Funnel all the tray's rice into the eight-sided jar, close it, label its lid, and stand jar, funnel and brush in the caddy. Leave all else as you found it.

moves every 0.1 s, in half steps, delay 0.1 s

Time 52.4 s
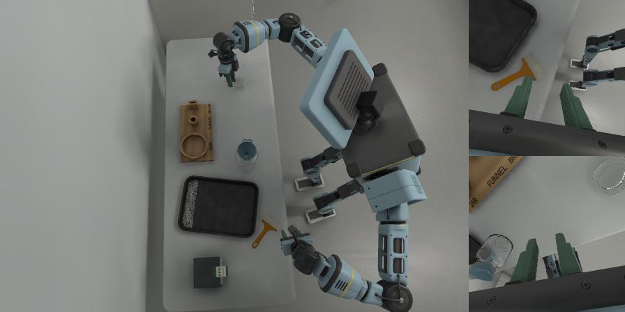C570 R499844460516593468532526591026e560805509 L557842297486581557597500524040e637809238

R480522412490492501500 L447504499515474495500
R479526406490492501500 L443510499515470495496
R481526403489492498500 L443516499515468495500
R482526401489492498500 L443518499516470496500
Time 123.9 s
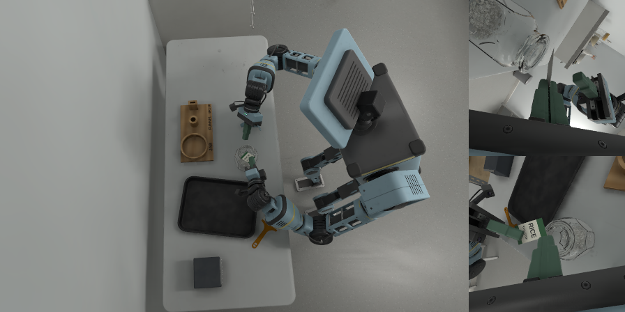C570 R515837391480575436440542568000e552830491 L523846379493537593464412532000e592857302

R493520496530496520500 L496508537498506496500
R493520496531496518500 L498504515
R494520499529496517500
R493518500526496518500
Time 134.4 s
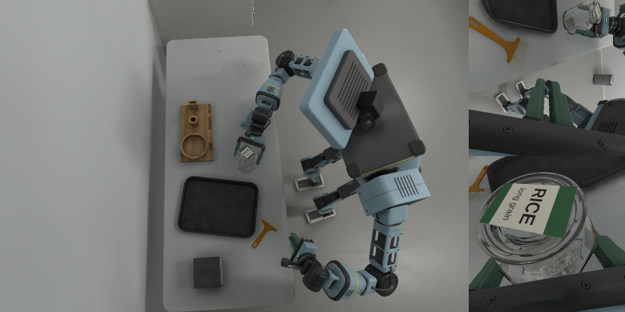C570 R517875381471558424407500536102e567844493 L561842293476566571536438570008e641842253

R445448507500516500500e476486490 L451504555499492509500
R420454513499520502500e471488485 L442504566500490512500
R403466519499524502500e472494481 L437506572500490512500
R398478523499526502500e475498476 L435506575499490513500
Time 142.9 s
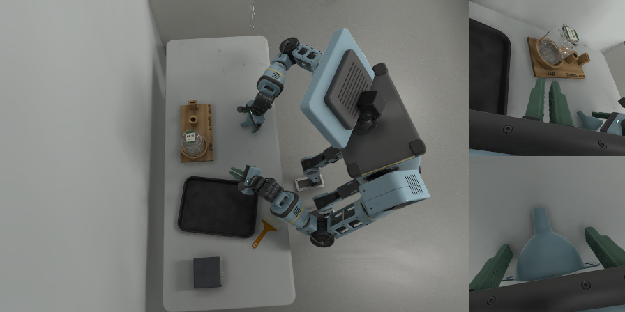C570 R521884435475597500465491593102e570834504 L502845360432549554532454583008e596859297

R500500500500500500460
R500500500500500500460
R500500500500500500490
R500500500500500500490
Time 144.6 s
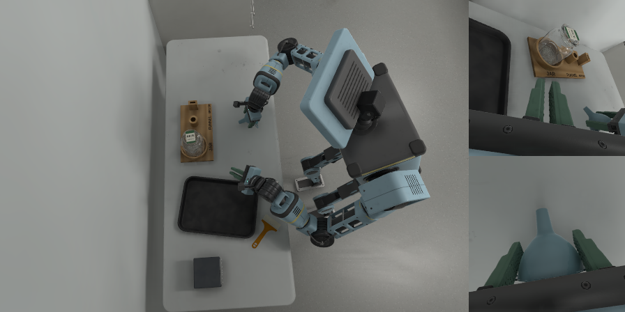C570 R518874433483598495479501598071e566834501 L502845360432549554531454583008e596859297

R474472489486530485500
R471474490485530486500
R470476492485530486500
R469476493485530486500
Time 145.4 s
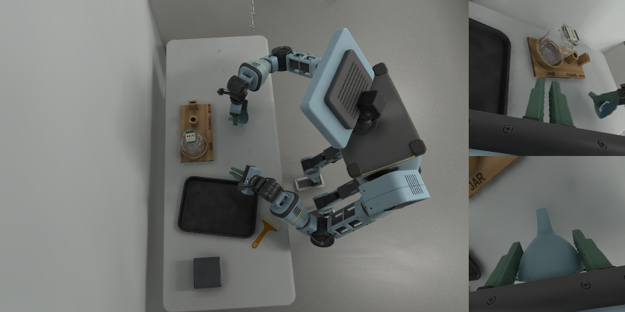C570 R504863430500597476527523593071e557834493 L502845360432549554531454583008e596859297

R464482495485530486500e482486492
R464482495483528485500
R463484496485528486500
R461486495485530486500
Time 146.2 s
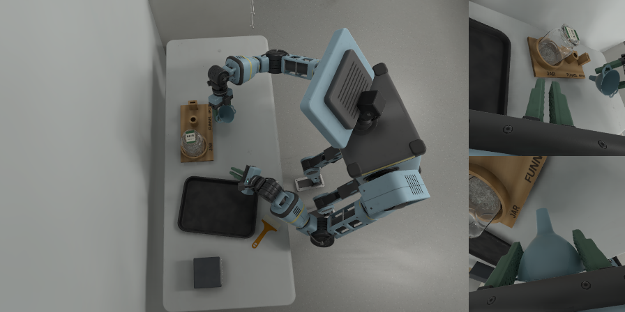C570 R487856428505588452570531564071e550833486 L502845360432549554531454583008e596859297

R459490499485530486500
R459492499485530486500
R459494499485528486500
R456496500485528486500
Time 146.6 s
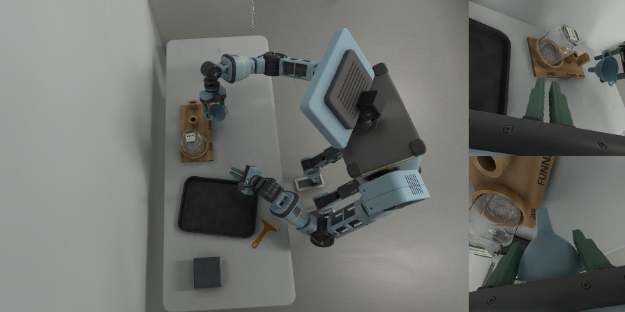C570 R478854427503581441586528543071e547832482 L502845360432549554531454583008e596859297

R456498500485530486500
R458500501488530486500
R459502503486530485500
R459506503485530486500
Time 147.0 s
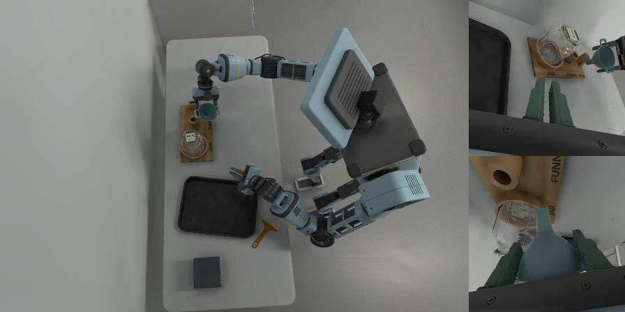C570 R468853427498573432596521519071e543831478 L502845360432549554531454583008e596859297

R459510506485530486500
R464516506485530486500
R465518507487530487500
R467520508488528486500
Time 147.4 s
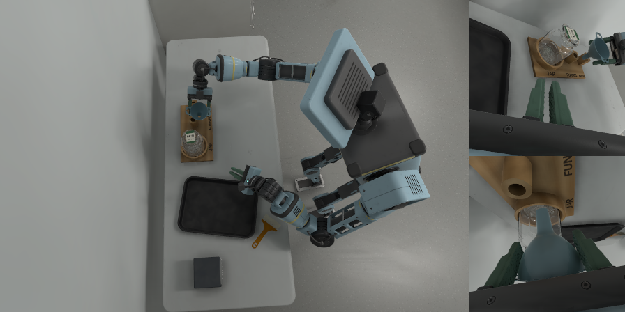C570 R460856429489565425599511495071e542832475 L502845360432549554531454583008e596859297

R470518508487524487500
R479514504491518492500
R488510505496512495500
R495504501
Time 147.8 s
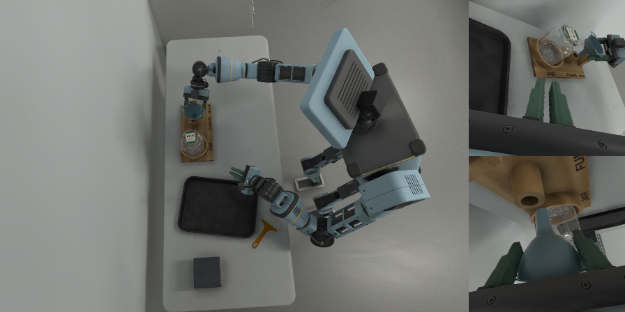C570 R454860430482560422598501478071e541832473 L502845360432549554531454583008e596859297

hold
R500500500500500500500
hold
R499500502
R493502503499500502500
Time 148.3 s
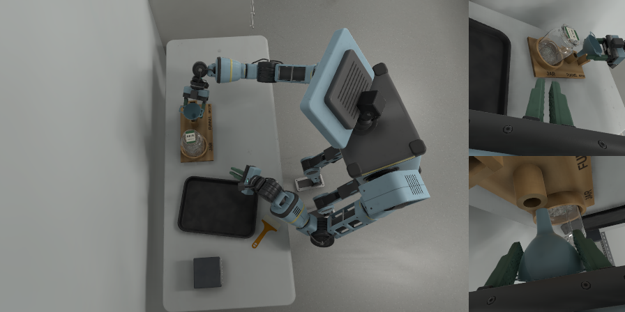C570 R454860430481560422597500477071e541832473 L502845360432549554532454583008e596859297

R490506506500500504500
R490510506500502504500
R492512505
R496508502499500502500
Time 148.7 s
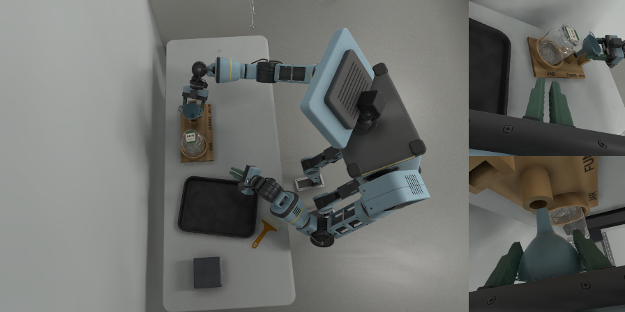C570 R452862431479559422597503476071e540831472 L502845360432549554532454583008e596859297

hold
hold
R500500500
R500502500
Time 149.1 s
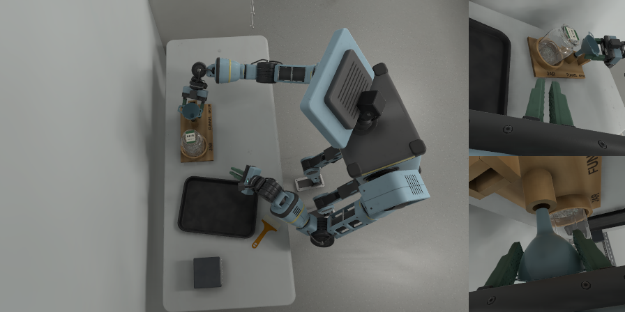C570 R451862432479559422597503476071e540831471 L502845360432549554532454583008e596859297

R500504500
R500506500
R500506500
R500506500
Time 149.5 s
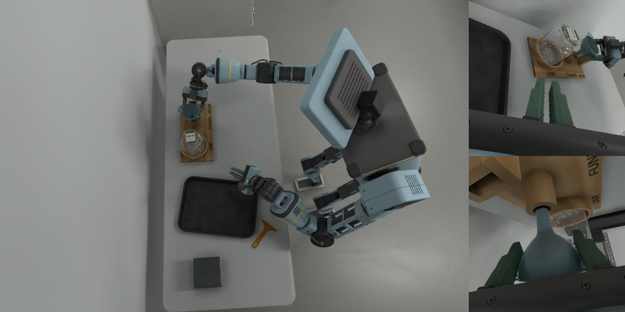C570 R451863431479559422597503476071e540831471 L502845360432549554532454583008e596859297

R500506500
R500506500
R500506500
hold
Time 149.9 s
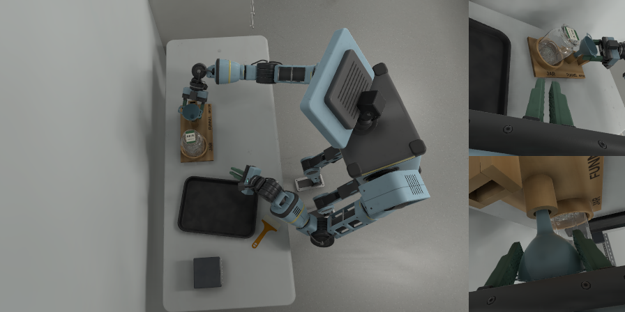C570 R451865431479559422597503476071e540831471 L502845360432549554532454583008e596859297

hold
hold
R500506500
R500514500
R500522500
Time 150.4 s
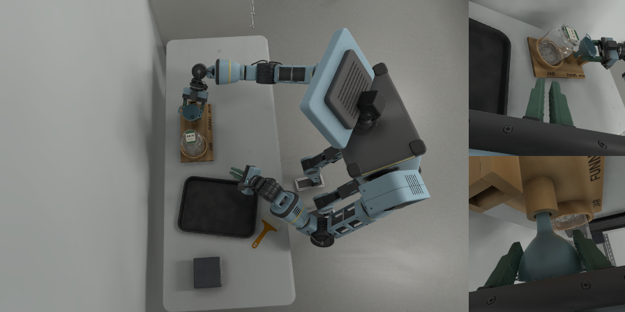C570 R451866431479559422597503476071e540832470 L502845360432549554532454583008e596859297

R500528500
R500524500
R500516500
R500508500
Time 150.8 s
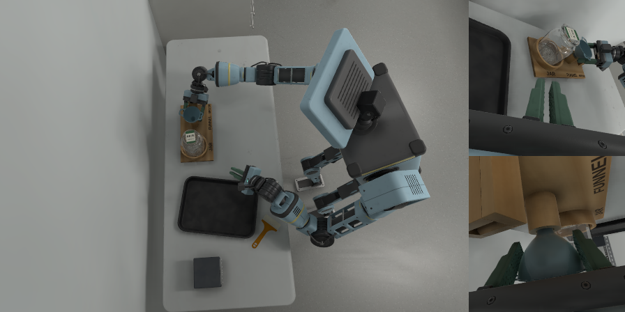C570 R451871431479559422597503476071e540832469 L502845360432549554532454583008e596859297

hold
hold
R500500500500500500529
hold
hold
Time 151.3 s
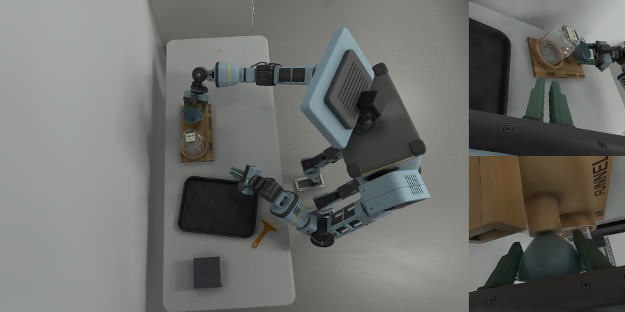C570 R451872431479559422597503476082e540832469 L502845360432549554532454583008e596859297

hold
hold
hold
R503492511 L508496491498500499500
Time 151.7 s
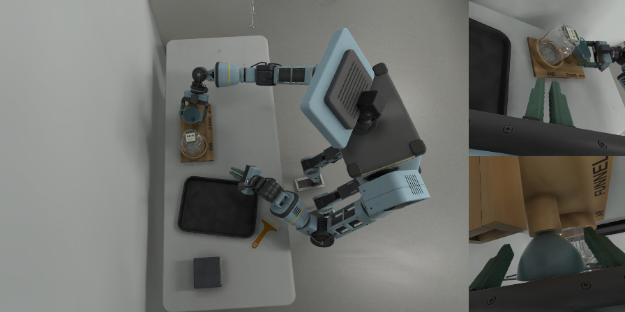C570 R451872431479559422597503476100e540832469 L502845360432549554532454583008e596859297

R506480525 L518492478
R513466545 L532482458496504500500
R518454555502498501500e520500540 L545474440494506499500
R529452533505492508500 L554470429492506498500
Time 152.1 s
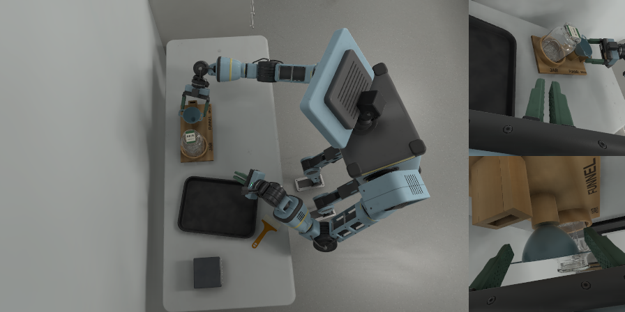C570 R454865440479559422597504477100e542832476 L509841351433552553533456584008e599858289

R540456498507484516500 L559472424492508498500
R546464469509476520500 L561472420491508499500
R547470451510474522492 L561474417489508498500
R545476443510474522500 L560476419490508497500
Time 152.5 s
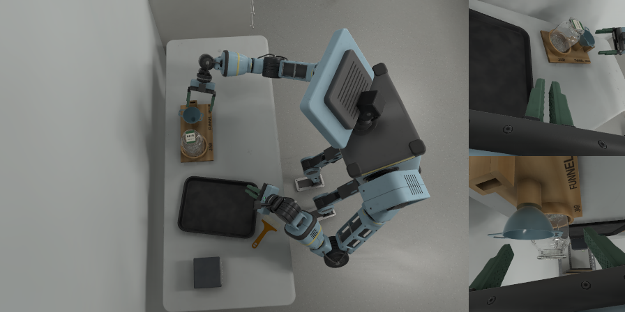C570 R464856435482562423598519493093e549836482 L522835334437556553537462585008e608853273

R545480443510474522493 L561476420492508498500
R545482443510472522500 L562474418492508498500
R545486443512472523491e511516497 L562474418490506497500
R545492440512474523500 L561474420490506497500
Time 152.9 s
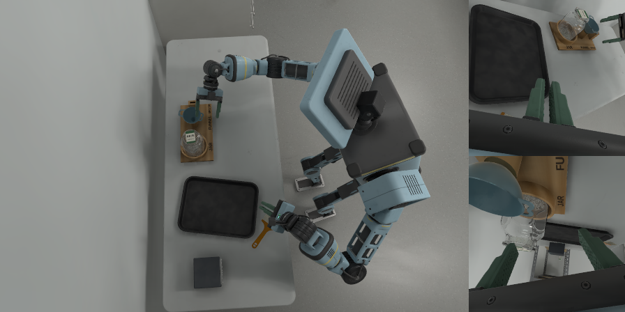C570 R474852423486566426592536515077e553839484 L536830315440561552541467585008e621846259

R544494438509474524489 L561476420492508498500e565468457
R543494439510474522500 L561474417492508498500e565468464
R543496439510474522494 L560474419492508498500e563466468
R544498438510474522500 L557474424492508498500e556468475
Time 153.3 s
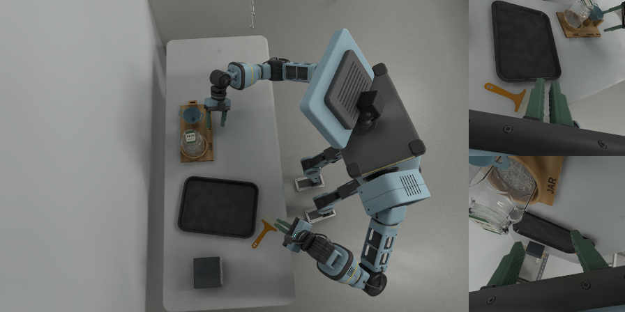C570 R484851409488570429579550535060e554842482 L549824298444565551545472585008e635838250

R544500438512474523494 L549476434492506498500
R541498438512474523500 L536482451494504499500
R541500438510472522493 L522490471
R541502438510472522500 L509496485498500499500
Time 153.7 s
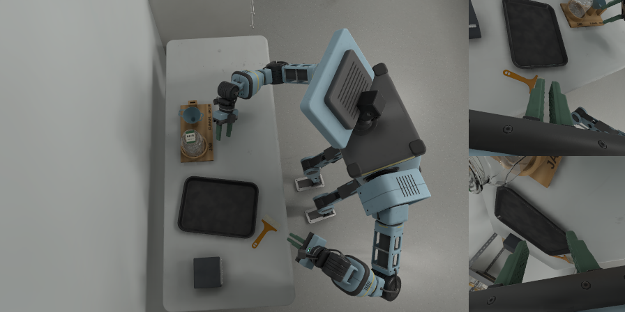C570 R493851395489574433560559554047e553843478 L558820287447568551548475584008e643835248

R541504438512474523497
R541504438512476523500
R541506438512474523500
R541508438510474522500
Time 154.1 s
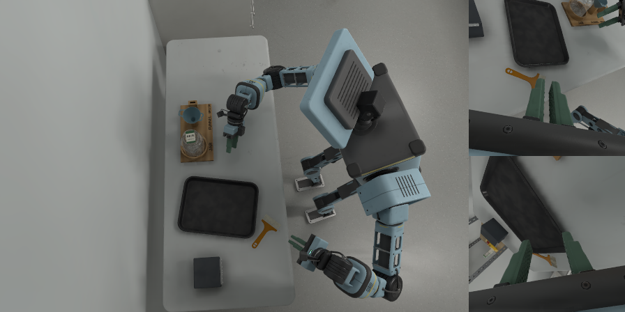C570 R503852381488578438537562570044e550844472 L558820286447568550548476584008e643834248

R539506437510474522500
R539506437512474523500
R538506439512474523500
R539510437512474523500
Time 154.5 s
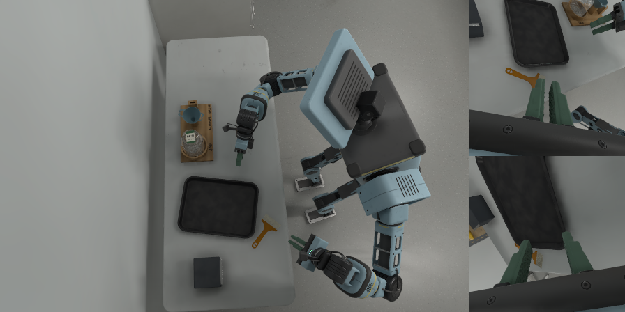C570 R512854367485580442510559580044e546845463 L558820286447568550548475584008e643834248

R538510436510474522500
R538510436510474522500
R537510438511474525500
R537514438511474525500
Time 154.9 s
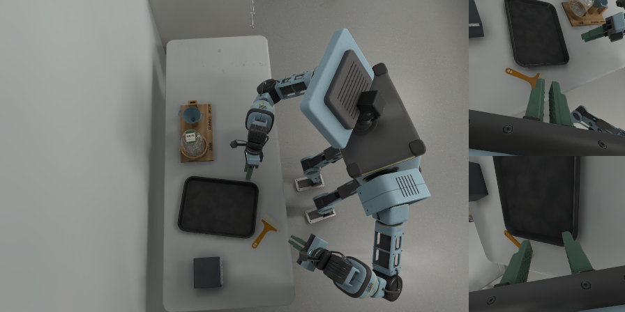C570 R520856353481582446483551584044e544845451 L558820286447568550548475584008e643834248

R537514438510474522500
R537514438510474522500
R535514437512474523500
R535516437512474523500
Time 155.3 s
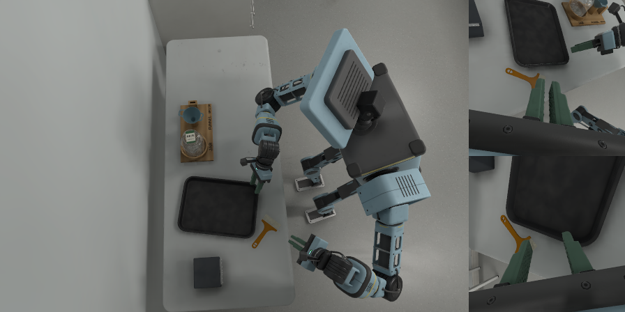C570 R528859339477583449458539582044e542844439 L558820286447568550548476584008e643834248

R533516436512474523500
R533520436512476523500
R532522438510476522500
R530524438510474522500
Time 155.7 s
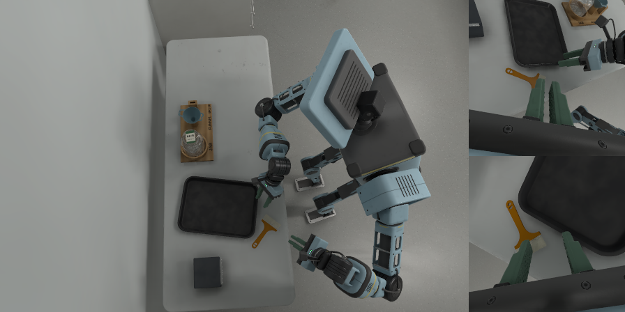C570 R536864325472583452438522575044e542841425 L558820286447568550548475584008e643834248

R528526437509474524500
R526526441510476522500
R523524449509478520500
R518518462506484513500
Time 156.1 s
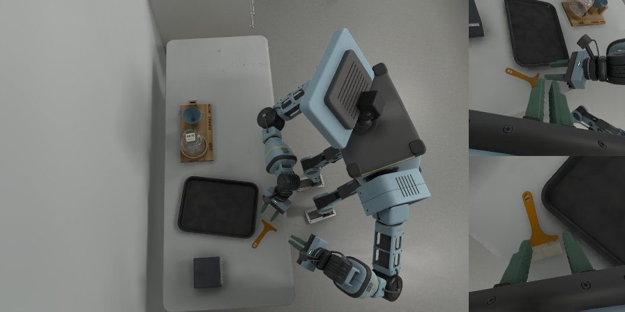C570 R542870312466581453422504563044e545839413 L558820286447568550548475584008e643834248

R511510478504490509500
R505504491
R501502498
hold
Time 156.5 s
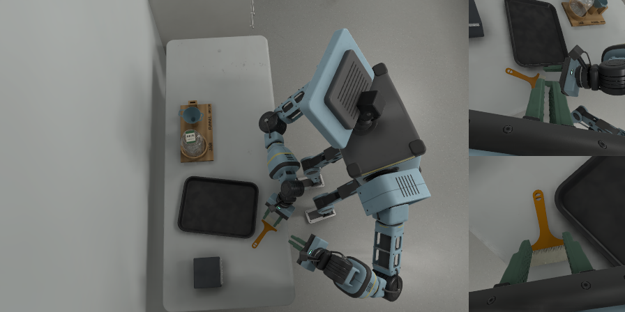C570 R543871309465581453419500559044e546838410 L558820286447568550548475584008e643834248

hold
R498510492
R494522483e497488489
R490538473e498482480
R485550466499500502500e511494474
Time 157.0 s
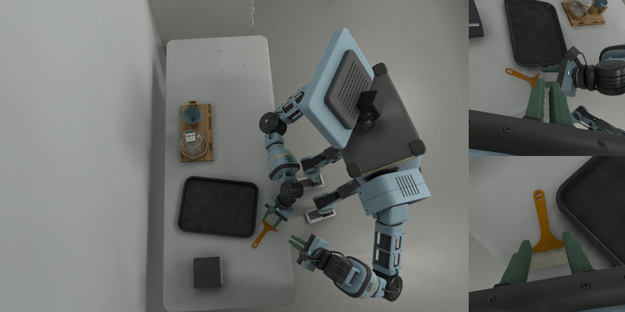C570 R542874306465581452420500559044e546836407 L558820286447568550548475584008e643834248

R481554465
R482548468e515498474
R484536476e505486475
R486524485e503488483
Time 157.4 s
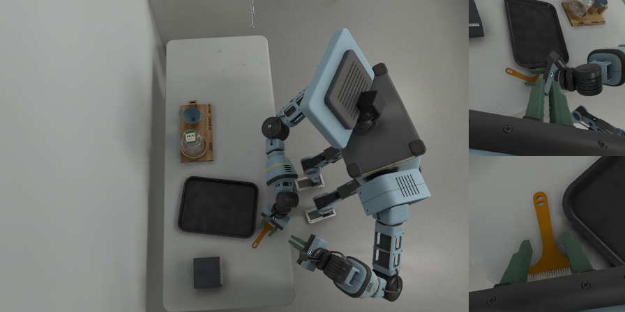C570 R538886299465581452420500559044e549835401 L558820286447568550548475584008e643834248

R493512491
hold
hold
hold
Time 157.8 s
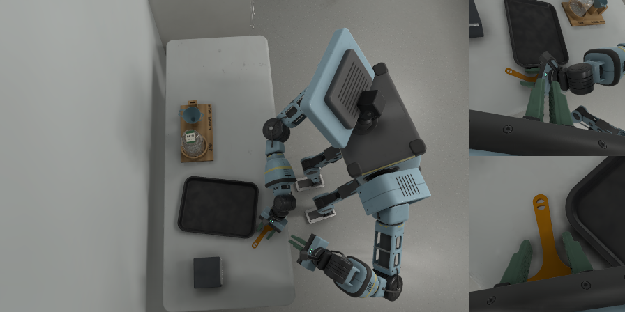C570 R537887297465580452419500559043e549835400 L558820286447568550548476584008e643834248

R497508498
R497510498
R497514498
R498500499
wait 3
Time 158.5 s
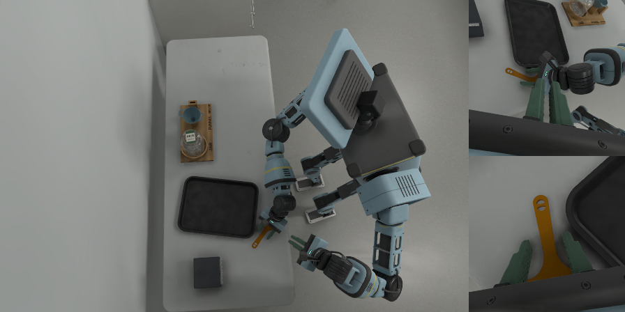C570 R537887297465580452419500559044e549835400 L558820286447568550548475584008e643834248

hold
hold
R500502500500500500460
R500502500500500500460
R500502500500500500460
